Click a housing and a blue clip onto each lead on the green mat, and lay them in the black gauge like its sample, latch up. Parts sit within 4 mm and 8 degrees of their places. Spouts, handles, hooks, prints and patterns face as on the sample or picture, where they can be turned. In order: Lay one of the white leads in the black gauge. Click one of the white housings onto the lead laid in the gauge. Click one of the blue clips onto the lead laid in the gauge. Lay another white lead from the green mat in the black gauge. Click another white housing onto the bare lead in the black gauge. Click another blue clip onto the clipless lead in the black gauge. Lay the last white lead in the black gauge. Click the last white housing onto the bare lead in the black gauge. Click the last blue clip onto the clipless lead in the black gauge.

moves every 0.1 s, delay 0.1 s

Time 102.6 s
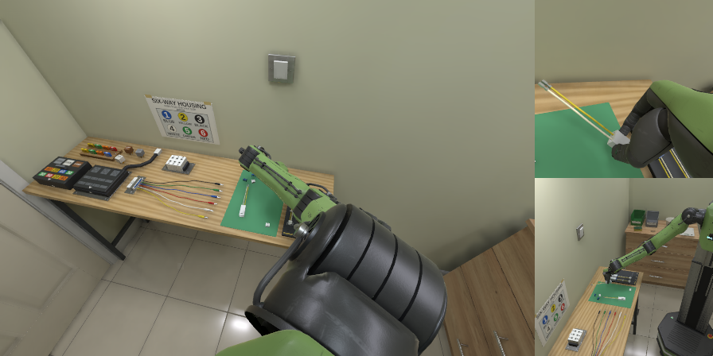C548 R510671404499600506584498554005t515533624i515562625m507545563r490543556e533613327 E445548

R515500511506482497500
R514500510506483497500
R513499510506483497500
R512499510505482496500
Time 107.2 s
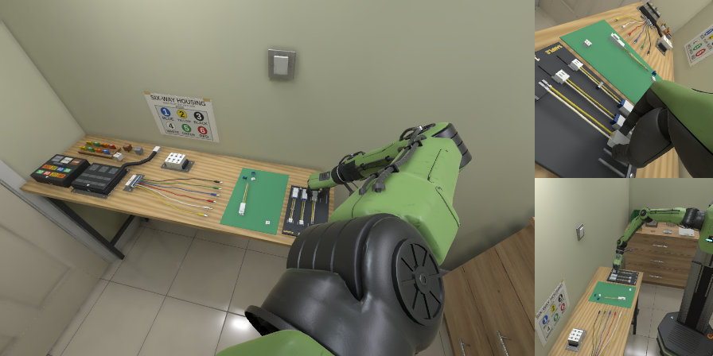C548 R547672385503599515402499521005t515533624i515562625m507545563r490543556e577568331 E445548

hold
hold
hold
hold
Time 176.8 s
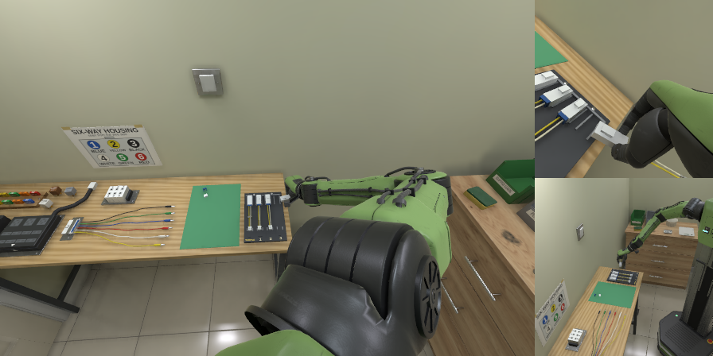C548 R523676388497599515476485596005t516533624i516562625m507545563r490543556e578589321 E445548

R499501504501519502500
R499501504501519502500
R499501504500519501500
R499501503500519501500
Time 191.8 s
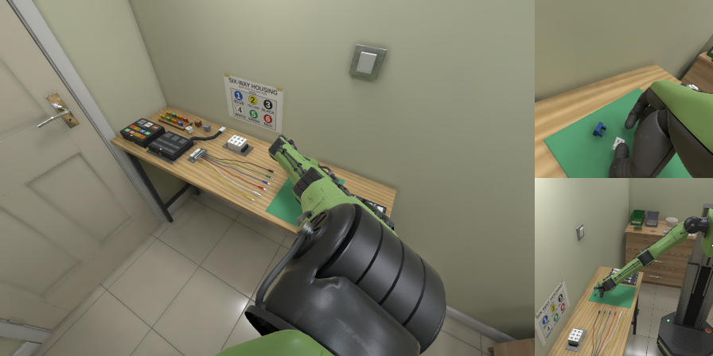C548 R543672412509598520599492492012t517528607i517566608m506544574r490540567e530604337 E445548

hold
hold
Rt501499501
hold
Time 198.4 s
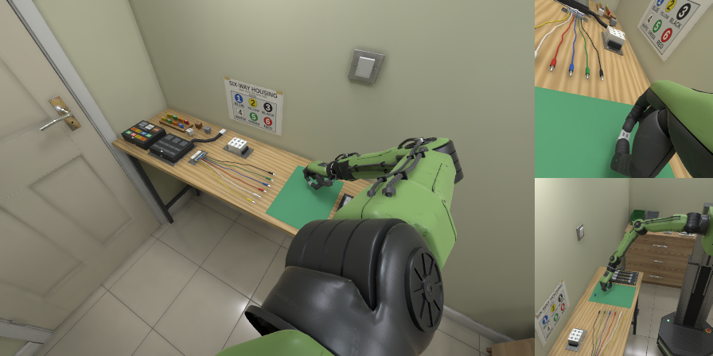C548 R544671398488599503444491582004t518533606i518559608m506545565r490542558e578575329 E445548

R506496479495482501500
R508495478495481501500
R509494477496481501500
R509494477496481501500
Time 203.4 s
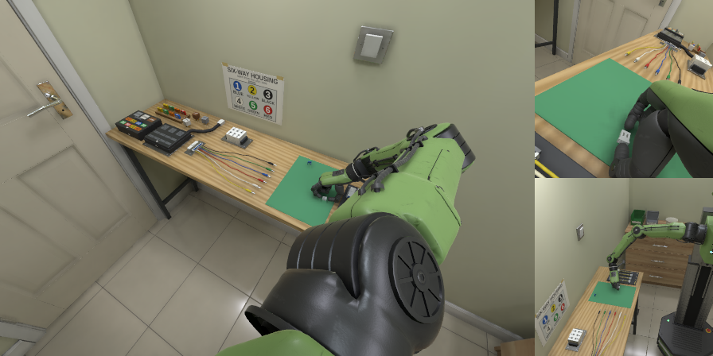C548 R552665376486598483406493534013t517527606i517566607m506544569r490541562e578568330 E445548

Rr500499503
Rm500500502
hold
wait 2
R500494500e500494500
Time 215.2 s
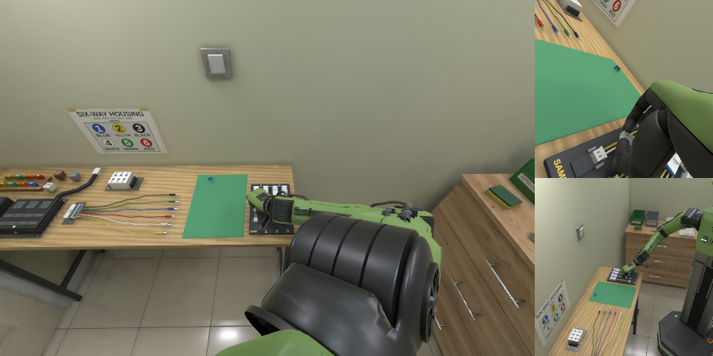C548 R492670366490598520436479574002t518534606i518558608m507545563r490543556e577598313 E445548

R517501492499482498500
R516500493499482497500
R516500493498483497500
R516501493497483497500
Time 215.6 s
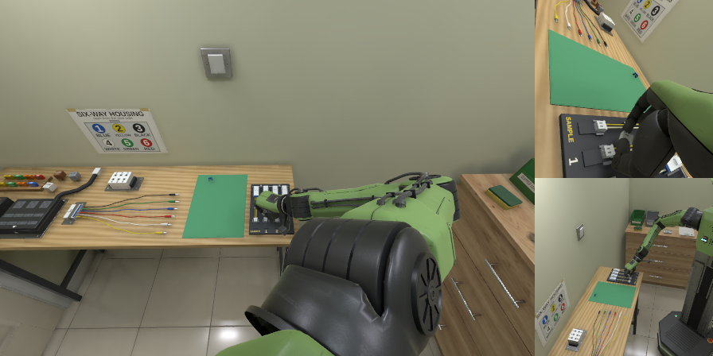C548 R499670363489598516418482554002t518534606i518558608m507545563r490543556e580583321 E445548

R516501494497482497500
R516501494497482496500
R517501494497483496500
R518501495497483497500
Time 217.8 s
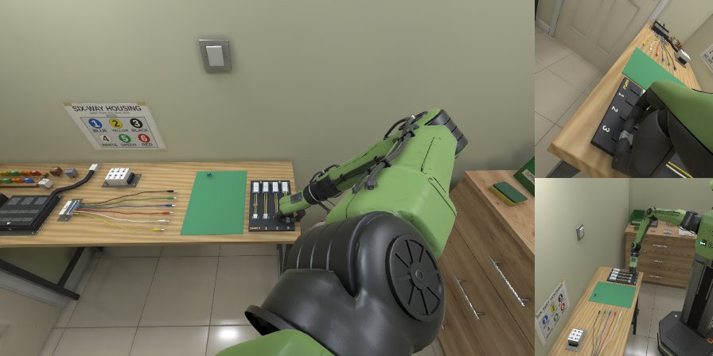C548 R518671356492600501400492498002t518534606i518558608m507545563r490543556e575564334 E445548

R500500499
hold
hold
R499500501501501500500
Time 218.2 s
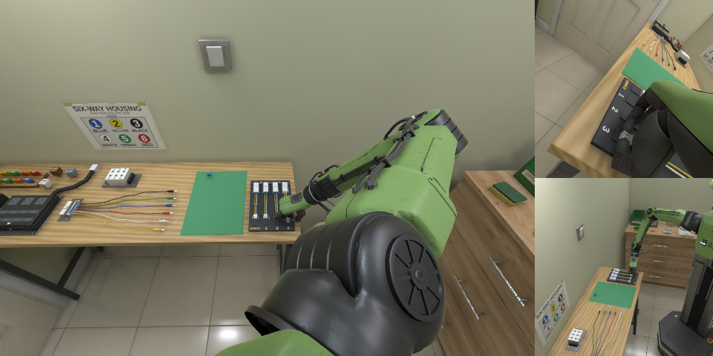C548 R518672356492600501400492498002t518534606i518558608m507545563r490543556e575564334 E445548

R499500503
R499500504502501500500
R500500503
hold
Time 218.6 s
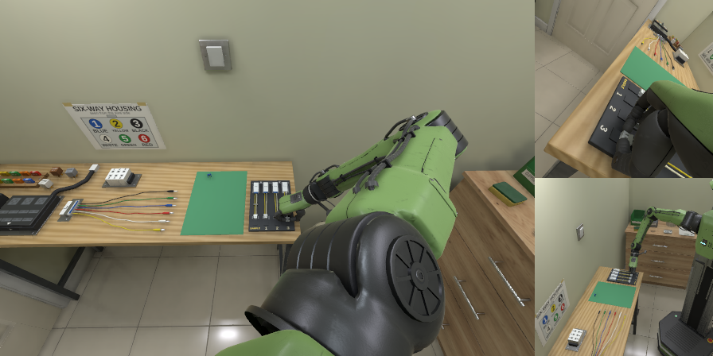C548 R518672357492600503400492499002t518534606i518558608m507545563r490543556e575565334 E445548

hold
R500500501t500506497r500501500
Rt500503499i501497499
Rt500499500i500501500r500499500
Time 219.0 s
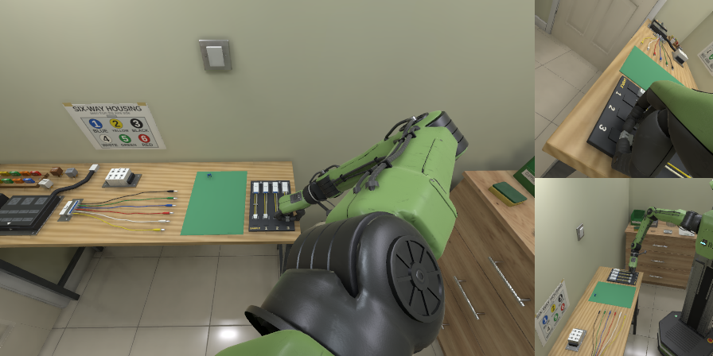C548 R518672358492600503400492499002t518534606i518558608m507545563r490543556e575565334 E445548

Rt500498500i500502500r500499500
Rt500496501i499503500
Rt500496502i499503500
Rt500497500
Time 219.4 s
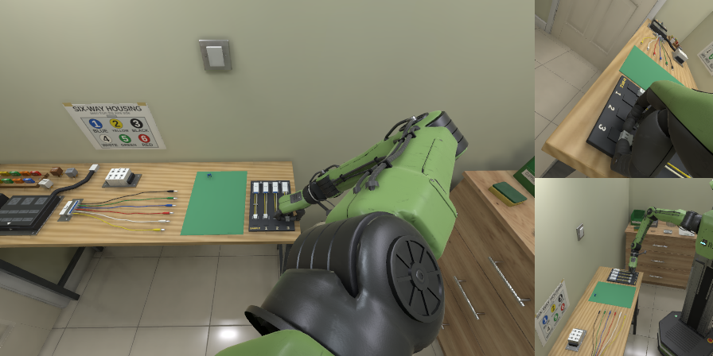C548 R518672358492600503400492499006t518531606i518560608m507545563r490542556e575565334 E445548

Ri500503500
hold
Rt500501500
Ri499503501
Ri499503501
Ri499503501
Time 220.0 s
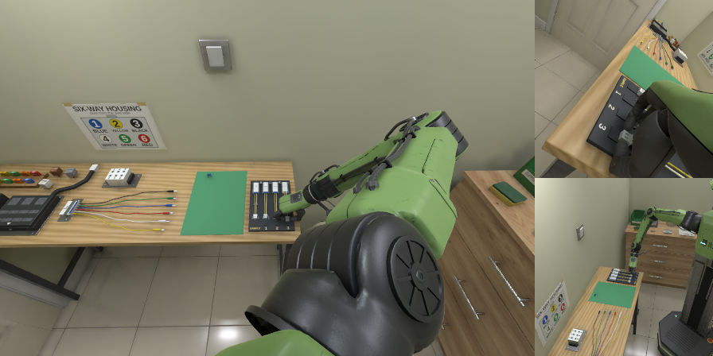C548 R518672358492600503400492499008t518530606i518562608m507545563r490542556e575565334 E445548

hold
R500499497498500499500
R501498492495500499500
R500498491493502500500i500502501m500500502r500500502
R498498492493505500500i500500499m500499506r500499505
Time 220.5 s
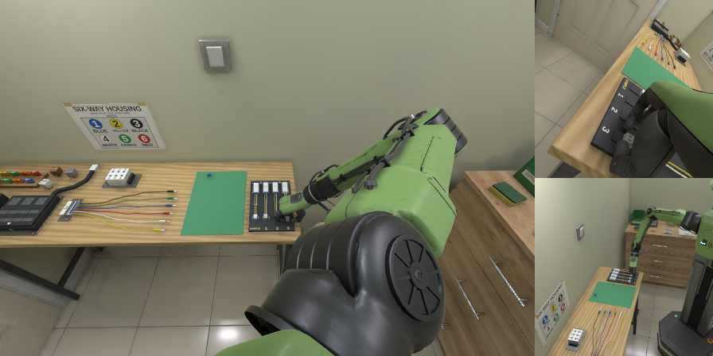C548 R518671355493600497400493500009t518530606i517565609m507545563r490542556e575564335 E445548

R498499495494505500500t499500500i500499499r500499505
R499500498m500500506r500499506
Rm500500506r500499505
Rr500499504
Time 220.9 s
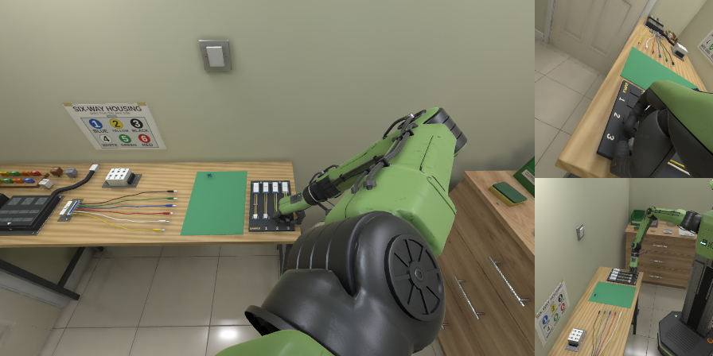C548 R518671354493599492400493505008t517530606i518564608m507544571r490541564e574564335 E445548

Rt500501500i500498500m500500503
Rt500505500i500495500r500500501
Rr500500501
Ri500495500
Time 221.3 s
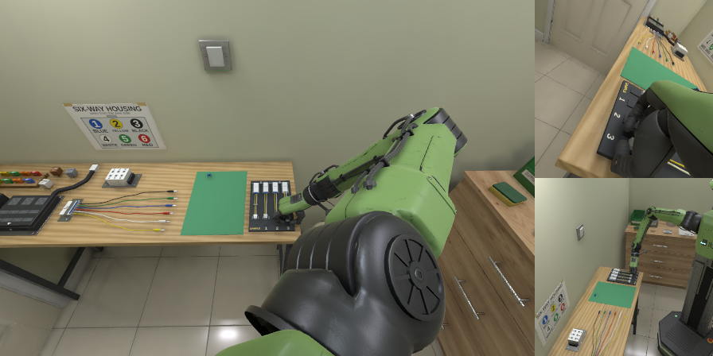C548 R518671354493599492400493505003t517534607i518560608m507544574r490540566e574564335 E445548

Ri500495500
Rt500501500i501495500
Rt500502500i501495500
Rt500503500i500495500
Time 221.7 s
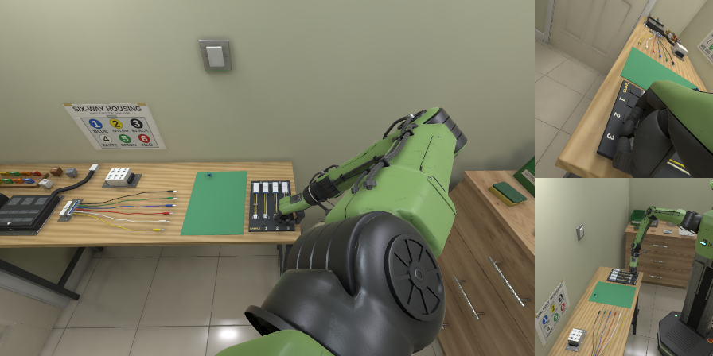C548 R518671354493599492400493505000t517536607i519554608m507544574r490540566e574564335 E445548

Rt500503500i500497500
Rt500504500
Rt500504500
Rt500502499
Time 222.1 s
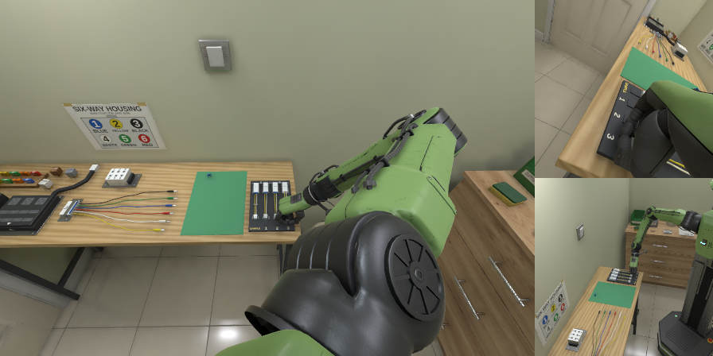C548 R518671354493599492400493505000t517540607i519552609m507544574r490540566e574564335 E445548

Rt501502498i501496498m500500499r500500499
Ri501496498m500500497r500500497
hold
Rt500502499m500500497r500500497
R500501502501501500500m500500497r500501498
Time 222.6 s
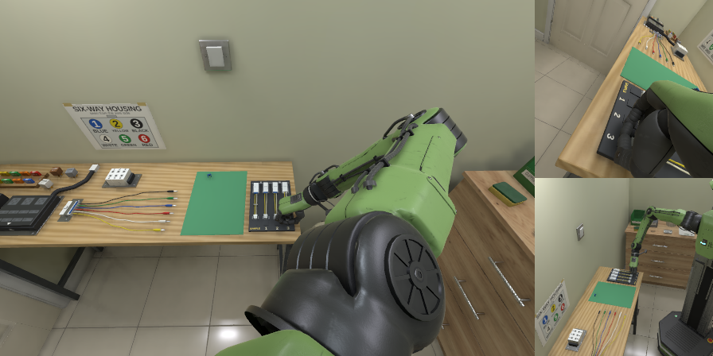C548 R518671354493599492400493505000t518539606i520551608m507544571r490540563e574564335 E445548

R500503504503502500500r500501498
R500503506504502500500
R500501506503502500500r500500499
R500500506502501500500
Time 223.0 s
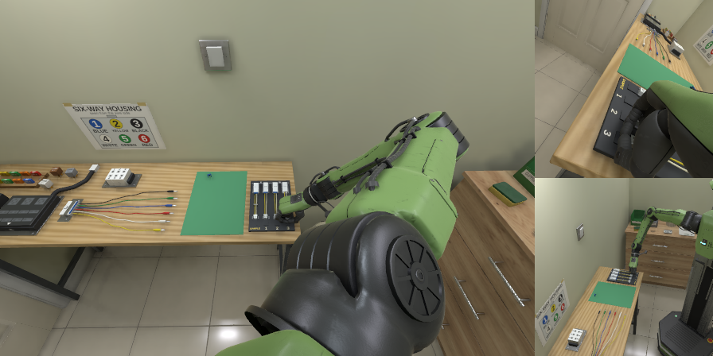C548 R518672356492600497401493508000t517539606i520551608m507544569r490541561e575565334 E445548

R499500505502501500500i500498499
R499500504t500502499
R500500503501501500500t500503498i500497498
R500501504502501501500t501510495i502491494
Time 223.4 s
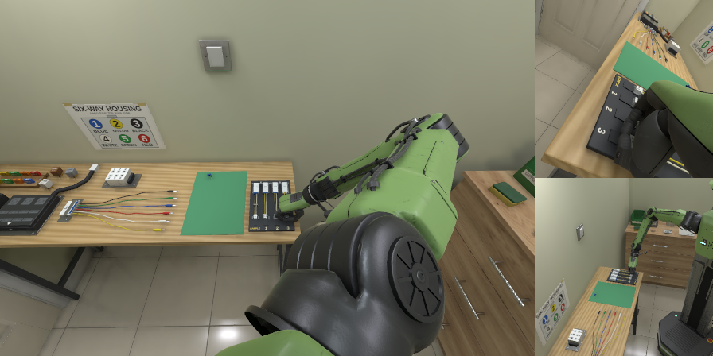C548 R518672358492600499401492509000t518539606i519551608m507544569r490541561e576565334 E445548

R500501506t502517489i503485488m500500498r500501499
R501501506500503500500t503520486i504483486m500500497r500501498
R502501506498505500500m500500497r500501497
R502501505497506500500m500500497
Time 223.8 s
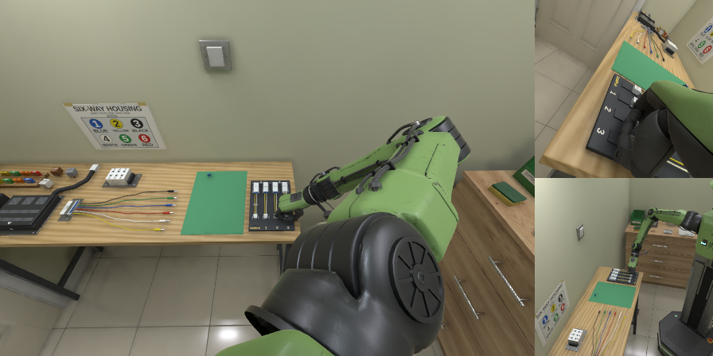C547 R517672359491600499401491512000t518540606i520550607m507544566r490542559e577567333 E445548

R502501505496506500500m500501498r500501498
R502501505497505500500m500501498r500501498
hold
hold
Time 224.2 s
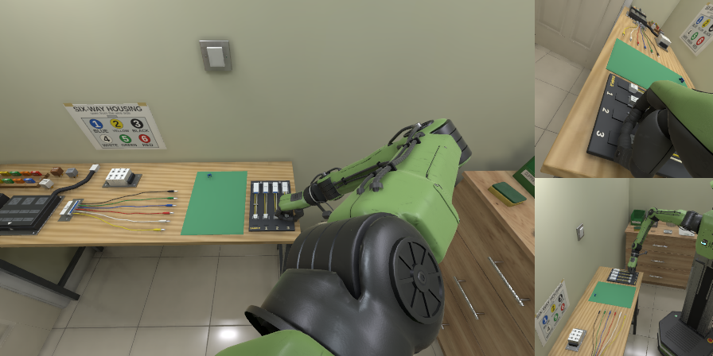C547 R517672358490599496402491518000t518540606i520550607m507545563r490543556e577567333 E445548

R502500502498499499500
R502499499497498499500
R501498496496498500500
R500498495497498500500t502518488i503484488
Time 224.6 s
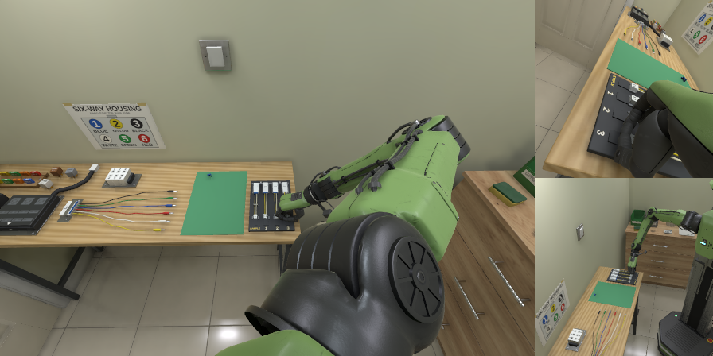C548 R518672357491599493402492517000t518540606i520550607m507545563r490543556e576566333 E445548

R500498496498499500500t502514492i503488492m500501499r500500499
Rt501513492i502489492
Rt502515490i503487490
Rt502517489i503485489
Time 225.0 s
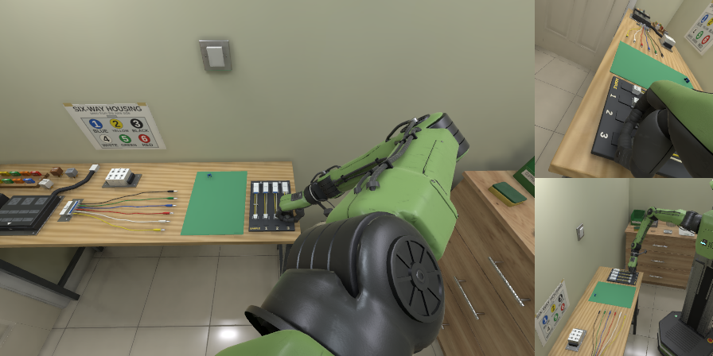C548 R518671356491599491402493516000t518540606i520550607m507546562r490543555e576565334 E445548

R499499500t503520486i504483486m500499500
R499494499r500500501e500495500
R500486499t503518488i504484488m500500499r500501500e500487500
R500479500t502513491i503489492m500501498r499501498e500480500
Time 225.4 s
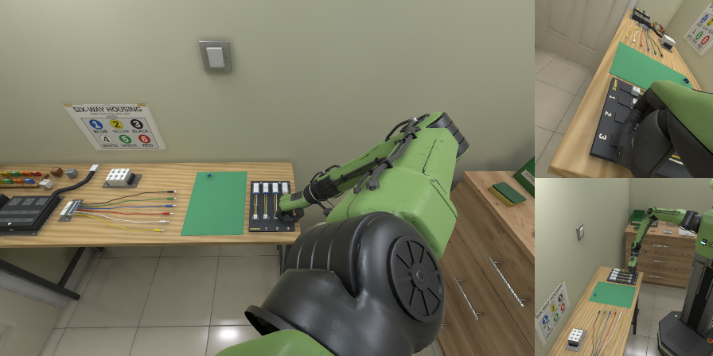C548 R518671356491599490402493516000t518541606i519550607m507545562r490543556e576565334 E445548

R500476500t501508494i502493495m500501497e499477501
R500477499t500503497i501498498r500501498e500478500
R501483499t500500499i501501500m499500500r500501500e501483499
R501492499t500500499m500499504r500499503
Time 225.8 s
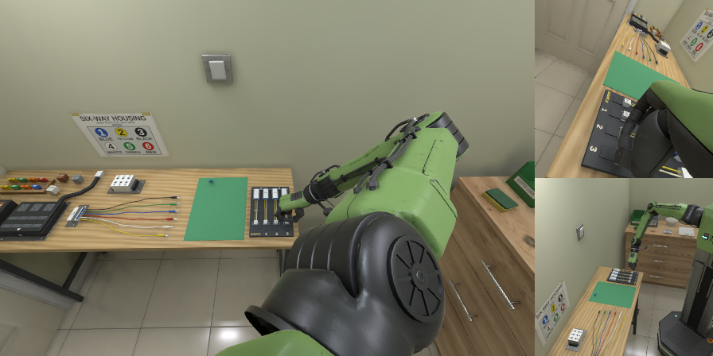C548 R518671356491599490402493516000t517540606i520551607m507546559r490544554e576565334 E445548

Rt500500499m500498506r500498504
Rm500499506r500498504
Rt500504498i500496498m500499504r500499504
Rt502512493i502490492
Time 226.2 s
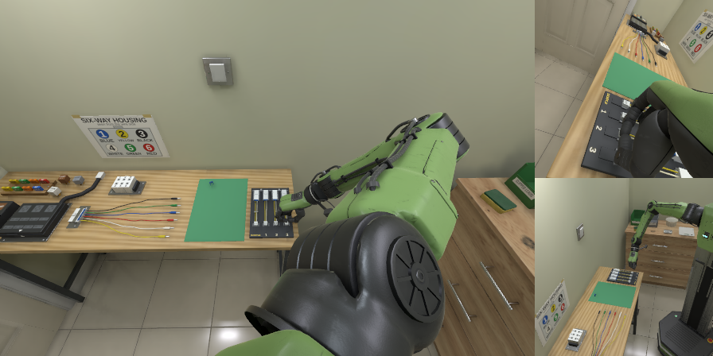C548 R518671356491599490402493516000t517539605i520551607m506544566r490542559e576565333 E445548

Rt502512492r500500501
Rt502508497i501493499
Rt501492513i497513516m500500502
Rt499468521i494542521m500501503r500499503
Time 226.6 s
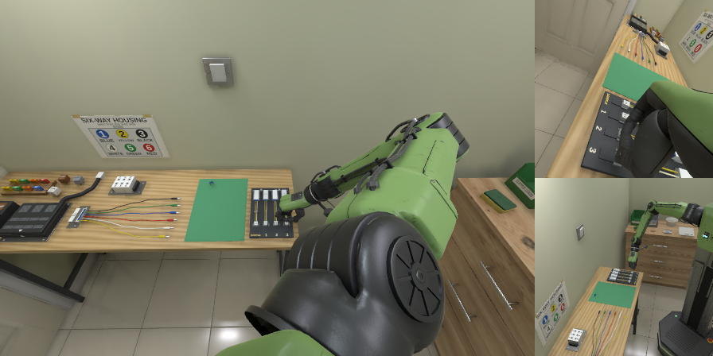C548 R518671356491599490402493516000t517540608i519552613m507544567r490542560e576565334 E445548

Rt493451515i496549513m500500506r500499505
Rt497457505i499540499m500500506r500499505
Rt500477498r500499503
Rt502491498
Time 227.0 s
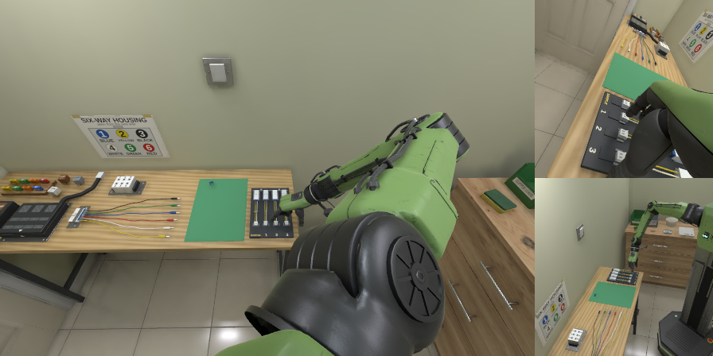C548 R518671356491599490402493516070t514490624i515605624m507544574r490540565e576565334 E445548

Ri500501499
hold
hold
B500500507
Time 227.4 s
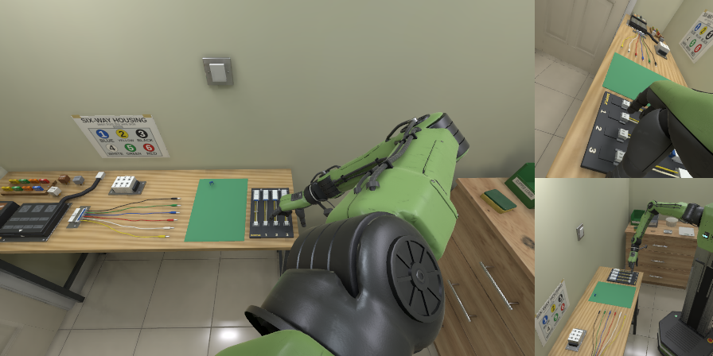C548 R518671356491599490402493516073t515487623i515606623m507544575r490540566e576565334 E445548

Rt500501500i500499501 B500500521
R499499500 B500500537
R497498500 B500500551
R497499500500499500500 B500500561
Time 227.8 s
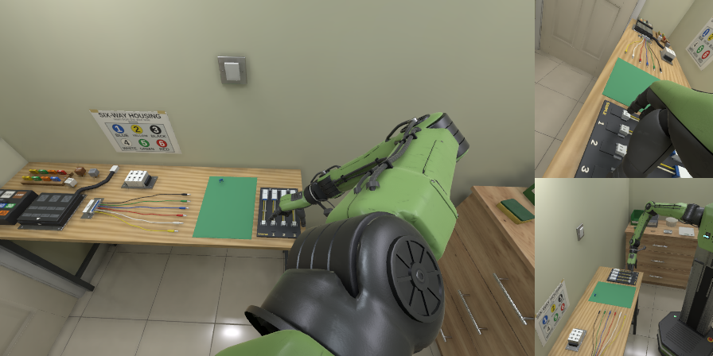C548 R518671356491599490402492516071t515488623i515605624m507544575r490540566e575565334 E445548

B500500569
R500500500i500501500 B500500573
B500500574
B500500571
